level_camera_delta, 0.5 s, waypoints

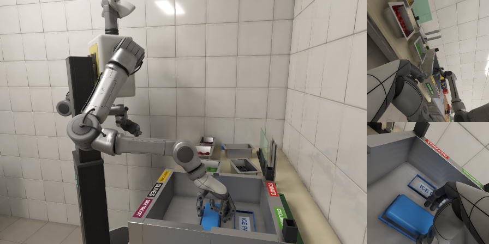R 93 452 675, -9 100 2, 98 9 -20, 63, tips 12 11 134, 26 90 136, 7 90 135, -11 44 69. L -301 275 1213, -7 -24 -97, -89 -43 17, 104, tips 9 10 133, 25 -112 135, 6 -113 135, -11 -113 131. Base. Camera 490, 0 21 98, 100 1 0

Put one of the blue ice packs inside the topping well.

R500486500500500500499t500500500i500500500m500500500r500499503 L500500500500500500500t500500500i500500500m500500500 B500500500
